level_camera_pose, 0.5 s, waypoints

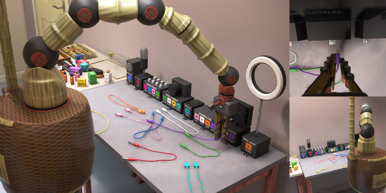R 328 834 1367, -1 100 0, 58 1 -82, 11. Base. Camera 1697, 0 43 90, 100 0 0
R582709592499600500558501418011 B500500500

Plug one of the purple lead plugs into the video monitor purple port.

R585711592499600500558500418000
